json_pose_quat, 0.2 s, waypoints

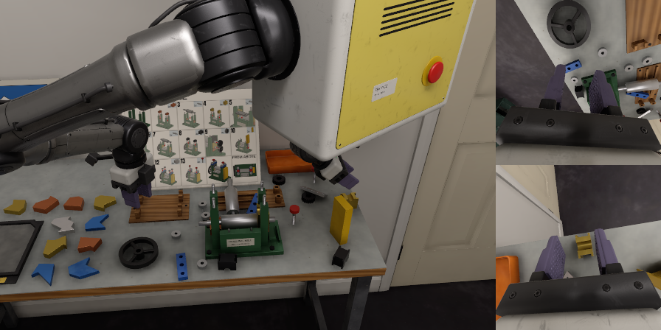R 196 -276 110, -36 -66 -66, -85 52 -5, 43. L 372 272 189, 0 0 -100, 48 -88 0, 35. Base. Camera -422 521 830, 66 -48 -57, -59 -81 -1
{"right": {"position": [0.196, -0.276, 0.110], "rotation": [0.347, 0.437, -0.800, 0.223], "gripper": 0.043}, "left": {"position": [0.372, 0.272, 0.189], "rotation": [0.000, -0.969, -0.247, 0.000], "gripper": 0.035}, "base": [0.000, 0.000, 0.000]}

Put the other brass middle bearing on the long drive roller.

{"right": {"position": [0.197, -0.276, 0.095], "rotation": [0.370, 0.455, -0.779, 0.219]}}
